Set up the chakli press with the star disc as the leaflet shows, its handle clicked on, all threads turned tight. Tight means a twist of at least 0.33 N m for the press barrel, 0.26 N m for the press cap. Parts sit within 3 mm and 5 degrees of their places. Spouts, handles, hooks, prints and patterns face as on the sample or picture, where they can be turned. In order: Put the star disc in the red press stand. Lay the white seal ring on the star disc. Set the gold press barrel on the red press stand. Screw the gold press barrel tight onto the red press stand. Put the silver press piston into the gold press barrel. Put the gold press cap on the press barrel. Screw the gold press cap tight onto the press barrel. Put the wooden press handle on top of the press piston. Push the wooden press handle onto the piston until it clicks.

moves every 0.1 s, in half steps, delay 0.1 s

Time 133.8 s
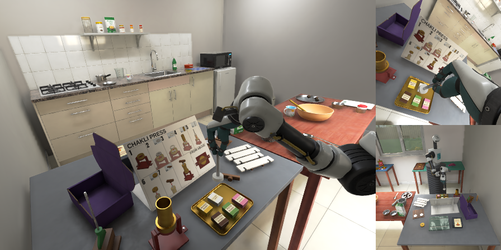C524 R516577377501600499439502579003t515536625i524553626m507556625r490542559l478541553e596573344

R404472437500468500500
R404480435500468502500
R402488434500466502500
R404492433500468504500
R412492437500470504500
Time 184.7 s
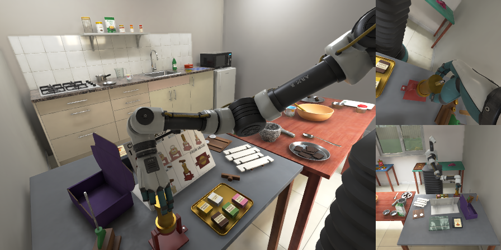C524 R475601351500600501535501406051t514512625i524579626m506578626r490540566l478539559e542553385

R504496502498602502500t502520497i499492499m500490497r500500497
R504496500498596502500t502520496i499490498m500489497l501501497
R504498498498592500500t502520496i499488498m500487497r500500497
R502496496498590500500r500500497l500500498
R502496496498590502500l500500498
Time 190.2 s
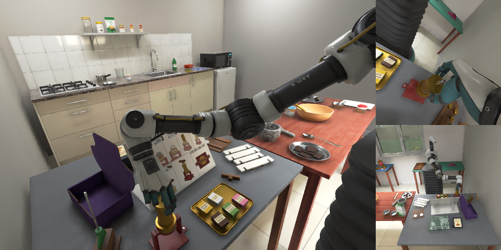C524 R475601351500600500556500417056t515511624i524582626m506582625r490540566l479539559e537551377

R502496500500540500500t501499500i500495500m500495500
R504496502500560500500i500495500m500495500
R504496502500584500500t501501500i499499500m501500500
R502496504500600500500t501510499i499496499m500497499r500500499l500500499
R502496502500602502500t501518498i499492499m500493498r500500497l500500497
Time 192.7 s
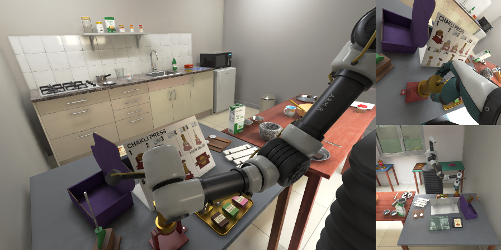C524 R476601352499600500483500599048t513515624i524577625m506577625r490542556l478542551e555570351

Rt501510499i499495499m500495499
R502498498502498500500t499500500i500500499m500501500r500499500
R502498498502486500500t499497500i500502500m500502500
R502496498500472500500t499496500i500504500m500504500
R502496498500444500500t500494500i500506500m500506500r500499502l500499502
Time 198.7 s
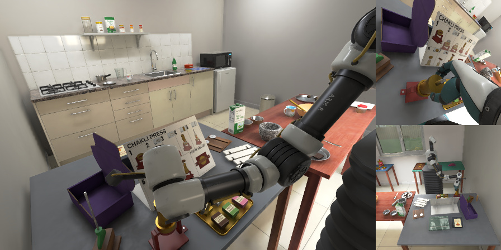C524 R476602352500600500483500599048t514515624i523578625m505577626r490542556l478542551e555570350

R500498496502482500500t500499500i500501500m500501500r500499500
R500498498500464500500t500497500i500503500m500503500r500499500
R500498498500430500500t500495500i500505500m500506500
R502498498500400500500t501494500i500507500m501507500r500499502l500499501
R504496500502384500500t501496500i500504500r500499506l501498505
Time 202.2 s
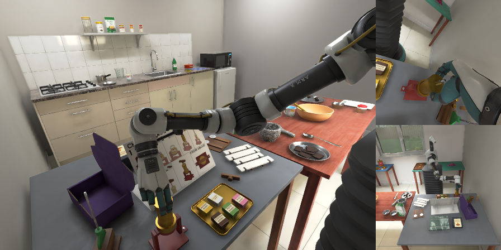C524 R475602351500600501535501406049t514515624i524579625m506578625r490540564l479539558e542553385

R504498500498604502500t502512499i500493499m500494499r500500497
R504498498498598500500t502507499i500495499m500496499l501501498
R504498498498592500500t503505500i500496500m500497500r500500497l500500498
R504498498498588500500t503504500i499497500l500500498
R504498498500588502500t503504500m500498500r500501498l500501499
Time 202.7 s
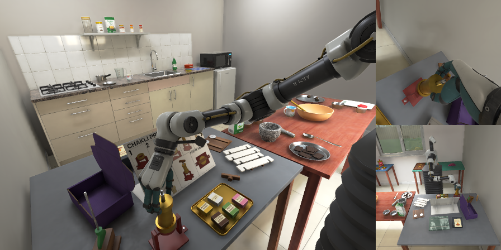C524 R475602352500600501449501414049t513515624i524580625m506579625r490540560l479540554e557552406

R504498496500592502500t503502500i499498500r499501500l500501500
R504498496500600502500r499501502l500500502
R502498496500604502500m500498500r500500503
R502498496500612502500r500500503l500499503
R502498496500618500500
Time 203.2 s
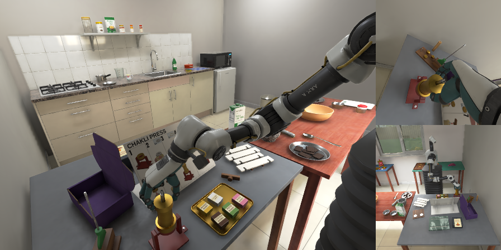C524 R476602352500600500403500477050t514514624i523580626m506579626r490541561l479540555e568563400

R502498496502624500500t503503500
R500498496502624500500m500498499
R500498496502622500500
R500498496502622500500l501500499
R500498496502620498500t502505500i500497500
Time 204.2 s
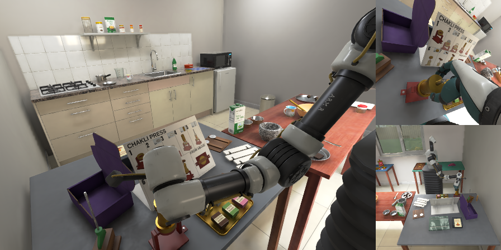C524 R476602352499600500483500599050t513514625i523579626m506579626r490541561l479540555e556570351

Rt503503500i500498500m500498500l500500501
Rt501502500i500499500m500499500
R500498496500498498500t499500500i500501500m500501500l501500500
R500498496500486498500t499498500i500503500m500503500l500500499
R500496498500472500500t500496500i500505500m500505500
R502496500500446500500t501495500i500505500m500506500r500500502l500500501
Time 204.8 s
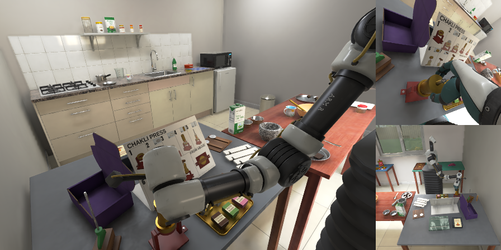C524 R476602351500600500480500598052t513513624i524581626m506580626r490541561l479540555e556570351

R504496500502416500500i500503500m500504500
R504498500502392500500t501498500r500499503
R504496500500384500500m500499500r500499503l500500502
R504496500500384500500t501500500r500500502
R502496500500382500500r500500502
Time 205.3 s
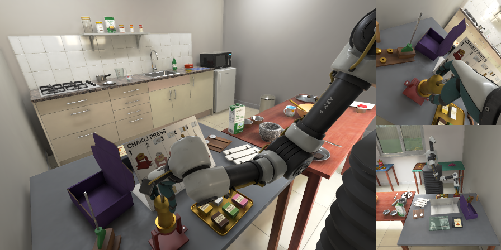C524 R475602351500600501428500569062t514509624i524585626m506586626r490540563l478540556e567576366

R502496498498384500500l500500501
R502496498498382500500l500500501
R502496498498388500500r500500501
R502496498498396500500
R500496498498408500500l501499501
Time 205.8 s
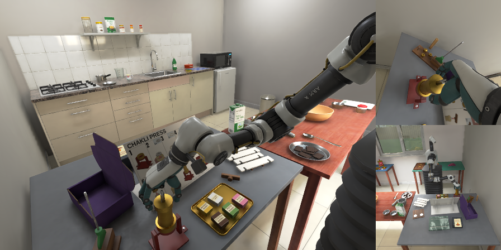C524 R476602352500600501405500468061t515509624i524585626m506585626r490540566l478540558e568564399

R500496498498422500500
R498496498498444500500
R500494498498470500500
hold
R502496500
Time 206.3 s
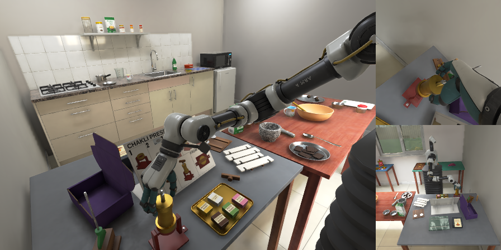C524 R476602351499600500438499422061t515509624i524585626m506585626r490540566l479539559e561553408

hold
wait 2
R500498500
R500500500
R500500500502500500500
R500498498
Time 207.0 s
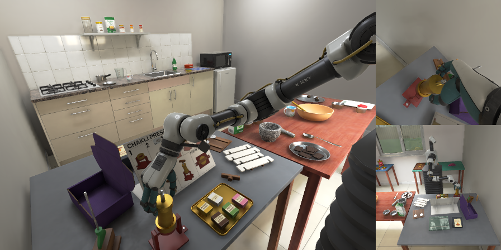C524 R476602352499600500438499422061t515509624i524585626m506585626r490540566l479539559e561552408

hold
hold
Rt500503500m500497499
R502498498500502500500t500506500i500497499m500495499
R502496498500510500500m500495500
R502496498500520500500i500496499
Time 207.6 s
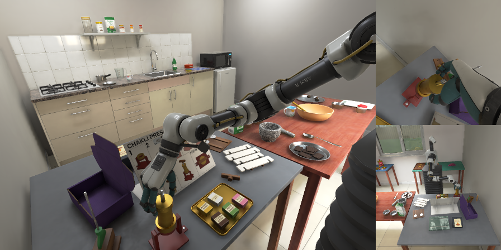C524 R475602352499600500438500422057t515511624i524584626m506582625r490540566l479539559e561553408

R502496498500540500500i500499500m500500501
R502498498500560500500t501510499i500496500m500497499r500500498l500500499
R504498496500584500500t502518498i499492500m500493498r500500497l500500497
R504498496500600500500t503518498m500492498l501500497
R502496496500612502500t505516498i499492500m500492499r500500497
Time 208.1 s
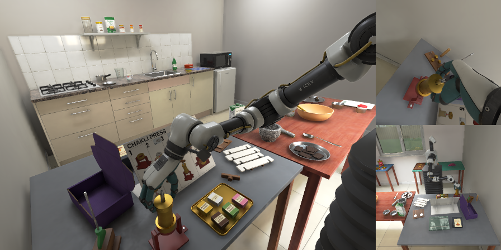C524 R475602352500600500413500451049t512515624i524580625m506579625r490540565l479539558e566559404

R500498496500618502500t506512499i499494500m500494499r500500497l501501498
R498498496500624500500t507508500i499496500m499495500l500500498
R500498496500622500500t511506500i499498499m499497499r500500497l500500498
R500498494502612500500t514503501i499499500r500500497l500500498
R499496490502594500500t515501501i499500500m499500500r500501498l500501499
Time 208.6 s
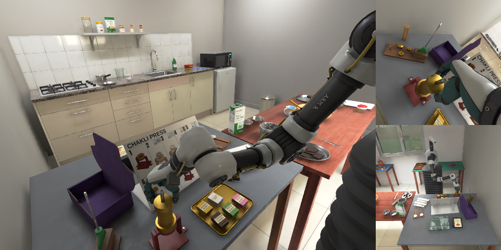C524 R476602353500600500406500535045t503518623i524578626m507577625r490540561l479540555e569575374

R497494484500564502500t513498501i500501500m500502500r499502500l500501500
R493496482t514496502m500502501r499501502l500500502
Rt511494502m501503500r500500505l500499504
Rt513493502r500499504l500499503
Rt516492503m500501500r500500502
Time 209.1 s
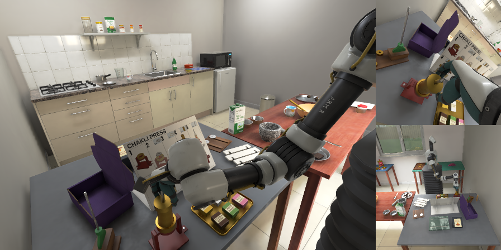C524 R477602353500600501438499579043t500521622i523579625m506578625r490541561l478540555e565575360

Rt518498503i500495500m500496500r500500503l501500503
R495496488498502500500t516499502
R495496488498504500500i500499500m500495500
R493498488t515499502i500501500m500496500
Rm500499500
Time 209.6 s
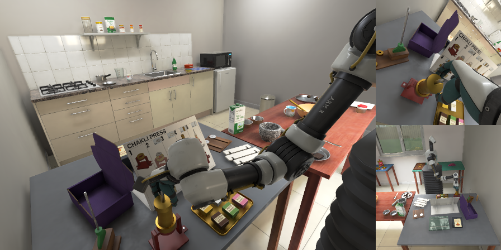C524 R476602353500600501439500579042t500520622i524578625m507575625r490540566l479539559e564575360

Rt515509501i499495499m500497499r500500499l500500499
R493498488500508500500t516520498i499489499m499492498r500500497l500500497
R493498488500518500500t516530493i499484497m499486495
R491496488498528502500r500500497
R493496490498532502500t518526494r500500497l501501498
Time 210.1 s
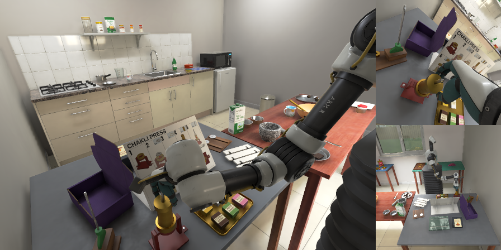C524 R477602353500600501445499583036t498524621i524577625m506574625r490540563l479540557e563575359

R493496490498532500500m500486496l501501498
R493496490500532500500t523524495i497486498r500500497l501501498
R493494490500532500500t524527494i497483497m499483495r500500497l500500498
R493494488498530500500t522527494i497484497m499484495l500500498
R493494488498524500500m499484496r500501497l500500498
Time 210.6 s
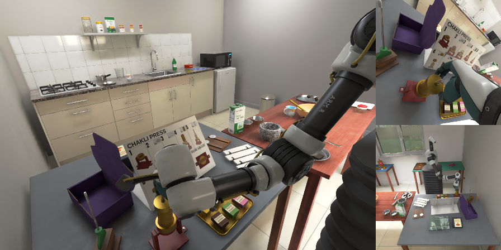C524 R477603353500600501467499594032t493527620i526574625m507573625r490540559l479540554e560573354

hold
Rt524525495l500501498
hold
Rm498484495r499501499
Rt522525495
Rt520519498i497489498m498489496r500501501l500500501
Rt522500504i497500500m499500499r500499504l501499503
Rt520485505i498509500m500510500r500499508l501498507
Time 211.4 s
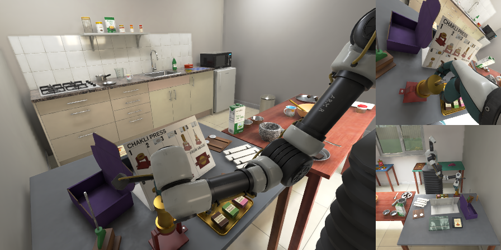C524 R476603353499600501473499596030t490528619i527574625m507574625r490542557l478542551e558572352

Rt519481505i498511500m500511500r500499507l500499504
R494496492t521481503i498510500m500511500
Rt519486501i499505500m500505500r500500502l500500502
Rt510495500i499501500m500501500r500500502l500500502
R502496502500502500500t502501500i500499500
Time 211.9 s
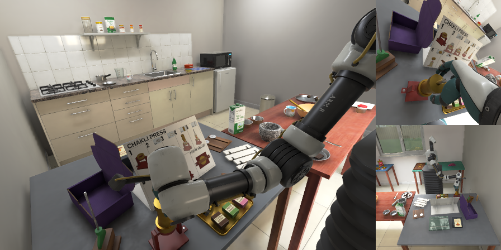C524 R475602351500600500474500597064t514507624i524586625m506586625r490541565l478540557e557571351

Rl500500501
hold
R504488498500494500500
R504476498500488500500t499501500l501499501
R502454500500476500500
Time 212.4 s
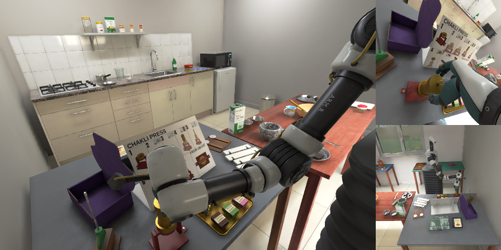C524 R475602352500600500474500597062t516508624i524585625m506586625r490541566l478540559e557571352

R502434502500464500500
R502420506500454502500
R505418514498450504500
R504424538494454508500
R503434558491460513500
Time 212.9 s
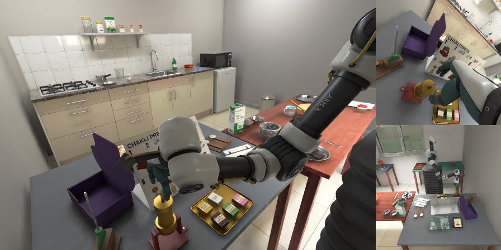C524 R475587353499600500446500584062t515509624i524585625m506586625r490540566l479539560e558572359

R505456548492472508500
R505476522
hold
hold
hold
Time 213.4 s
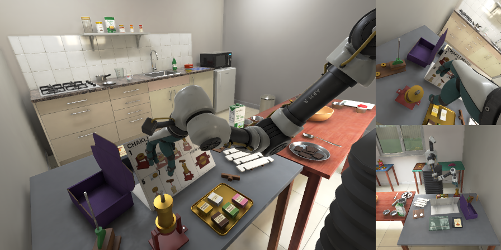C524 R476578361494600494430500572062t515509624i524585625m506586625r490540566l479539560e559569380

hold
hold
B495502497
B484506491
B470511484
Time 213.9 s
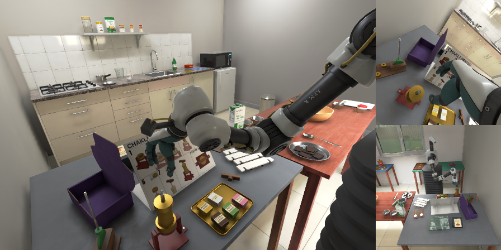C524 R476579361494600494431500572062t515509624i524585625m506586625r490540566l479539560e559569380

B458516478
B448520473
B442523470
B441523469
R496500496 B444522470
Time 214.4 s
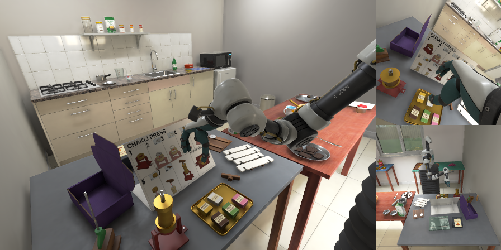C524 R504578378493600495437500577062t515509624i524585625m506586625r490540566l479539560e588569390

B451519474
R492502496500500500500 B460516478
B472511484
B485506491
hold
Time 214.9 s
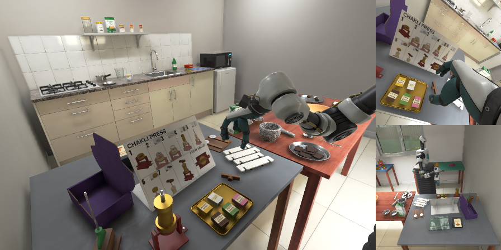C524 R534578392492600495443500582062t515509624i524585625m506586625r490540566l479539560e620569397

hold
hold
hold
hold
hold
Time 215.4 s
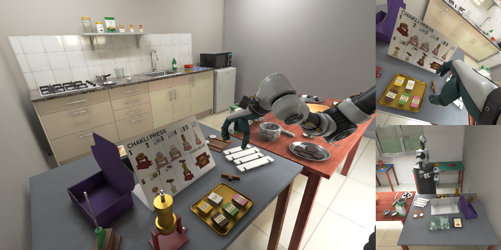C524 R535579394493600495444500583062t515509624i524585625m506586625r490540566l479539560e621569397

hold
hold
hold
R500498498
Rt500497501i499503501m499493498
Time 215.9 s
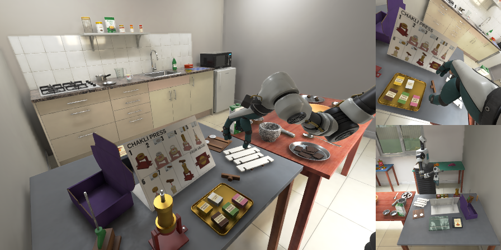C524 R536578394493600495444500583062t515509624i524585625m506586625r490540566l479539560e621569397

Rt500491501i496510501m498475488
Rt500484500i494516499m499463469
Rt500483499i493516498m501467455
Rt500488498m502482463
Ri497505499
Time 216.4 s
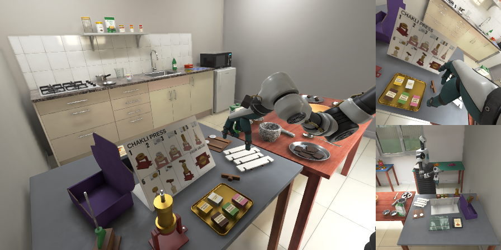C524 R536578393493600495444500583066t515494624i518601625m505549596r490540566l479539560e621569397

Rm500499493
Rt500499500
R502500500
R502510504500496502500
R503526514498492506500
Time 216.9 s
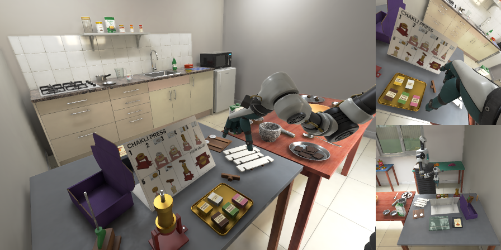C524 R536579394493600495444500583071t515488623i515604624m506543575r490540566l479539560e621569397

R506554530497484510500
R507578544495476512500
R507592554493470512500
R503596560491466513500
R498596568488460507500
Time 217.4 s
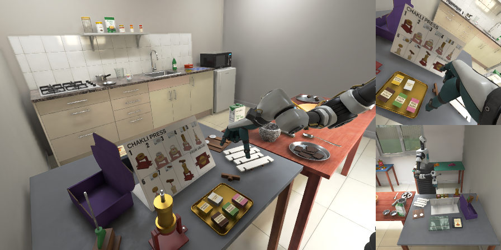C524 R537593401487599491433498574071t515488623i515604624m506543575r490540566l479539560e634563416

R494592572486456503500
R494588576484454501500
R502586574482458503500
R514580565480466507500
R527576557481474511500
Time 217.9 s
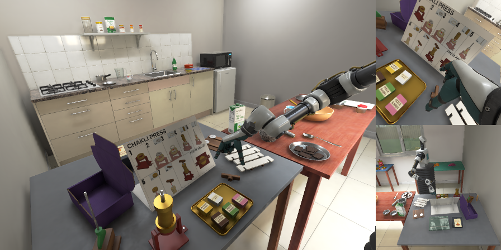C524 R536616418490596475411503546071t515488623i515604624m506543575r490540566l479539560e641548433

R531564544483480513500
R526550533487486511500
R515530517492492506500
R506510506496496504500
hold
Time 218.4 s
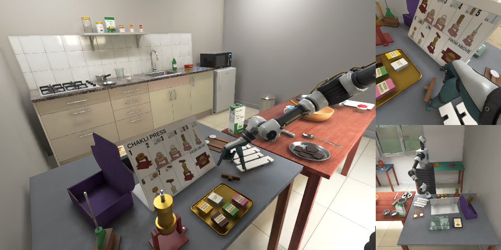C524 R542631428488591461405501531071t515488623i515604624m506543575r490540566l479539560e642549433

hold
hold
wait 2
R502496494
R502494494
hold
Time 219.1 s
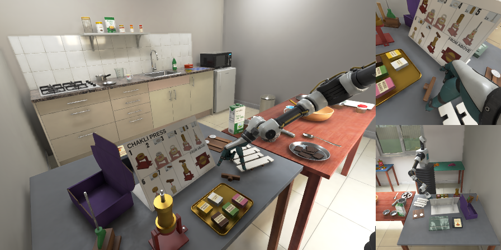C524 R542632429487590459405500530071t515488623i515604624m506543575r490540566l479539560e642549433

hold
R502496496
hold
R502498496
R502510492500502498500
R501522490500504498500
R501536486502506500500
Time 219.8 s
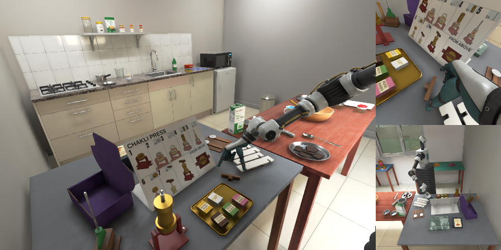C524 R542633428487591459405501531071t515488623i515604624m506543575r490540566l479539560e642549433

R501542486502508500500
R499538486
R497526488
R499512490
hold
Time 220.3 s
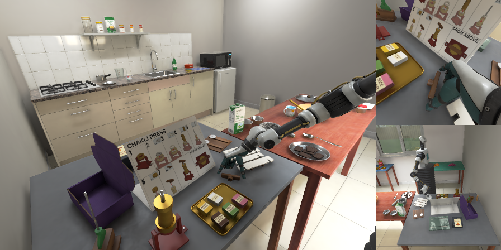C524 R542642426486591460406500534071t515488623i515604624m506543575r490540566l479539560e641558425

hold
hold
R500496498
hold
hold
hold
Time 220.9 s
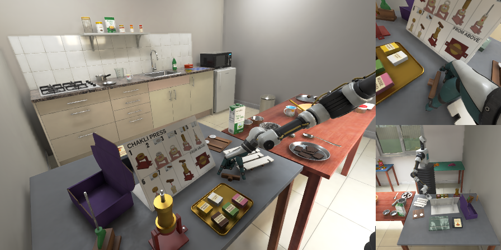C524 R542642426486591461406500534071t515488623i515604624m506543575r490540566l479539560e641559424

Rt500504501i500495501
hold
Ri500495501
Rt500507500
Rt500503501i500506499
Rt500507502i499502500m500500499r500500499l500500499
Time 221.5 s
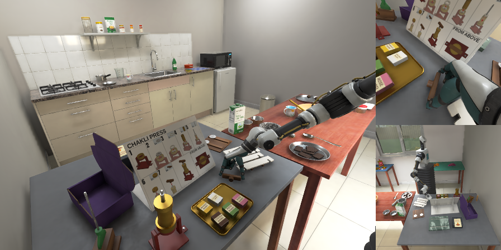C524 R542642426486591461406500534061t515493624i516595627m506543575r490540566l479539560e641559424

Rt500509502i500495501m500500497r500500497l500500497
Rt500510502l501500497
Rm500500497r500500497
Rt500508501i500493501m500500497r500500497l501501497
Rm500500497
Rm500500497r500500497
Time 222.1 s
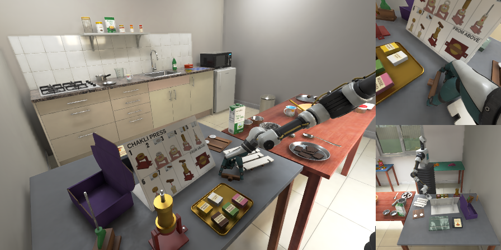C524 R542642426486591461406500534058t515497625i515597626m506544571r490540563l479539556e641559424

Ri500493502m500500497r500500497l500500498
hold
R502482496t500514501i500486502m500500497r500501497l500500498
R502460496t500516501i500484502m500500497l500501498
R500432496502498500500
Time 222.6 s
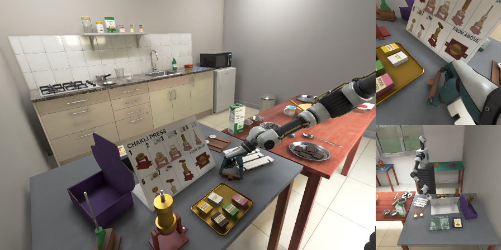C524 R542641425486591461406500535057t515498625i515596627m506544566r490541558l479540553e641558424

R495410490504496500500m500501498r499501498
R478406469514490497500t501517501l500501499
R456418440528482492500m500501499r499501499
R437428419539474490500
R429434410545470489500
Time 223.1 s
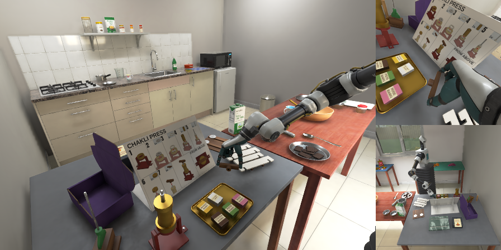C524 R538624421490594469404499528056t515498625i515595627m506545563r490542556l478541551e642549433

R427438408548468491500
R429440408550468493500
R431440408550468495500
R435440408550468499500
R437440408550470503500
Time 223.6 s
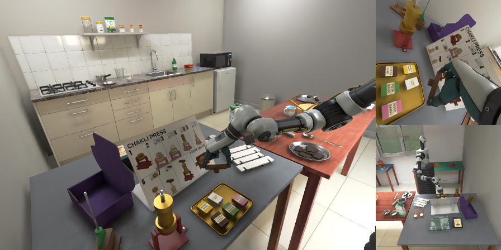C524 R519608399500599511400500499057t515498625i515595627m506545563r490542556l478542551e625564409

R437438408553470509500
R437440408553470511500
R437444408553468513500t499516501i501485502r500501499
R437450410551468515500
R435454412549466519500
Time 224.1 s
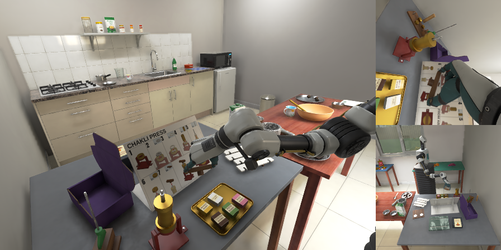C524 R502594378485585550404499473057t515498625i515595627m506545563r490542556l478542551e610568374

R433458412547466521500
R431462412545464523500
R433466414543464524500
R437470421539466522500
R450476437531472518500t501516502
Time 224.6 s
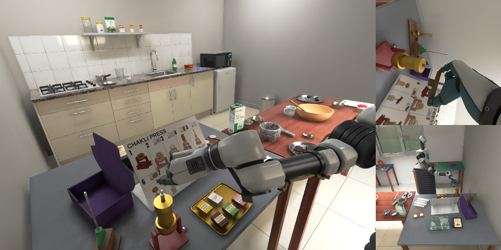C524 R483584357455556570416499446057t514498625i515595627m506545563r490543556l478542551e603561354

R468484458521480513500
R485492479511490509500
R496494494504496504500
hold
hold
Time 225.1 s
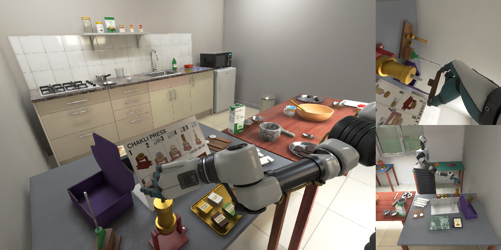C524 R476581349443543570423501436057t514498625i515595627m506545563r490543556l478542551e599556350

hold
hold
Rt502516501
hold
hold
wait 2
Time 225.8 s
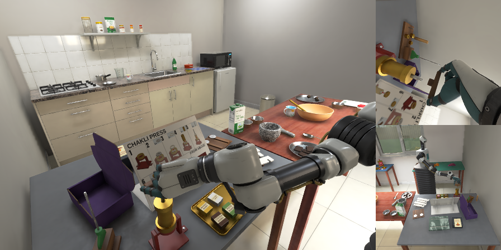C524 R476581349443543570423501436057t516498625i515595627m506545563r490543556l478542551e599556350

R504496502
hold
R504494502
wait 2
R504496500
R504498500
R504508502500500502500
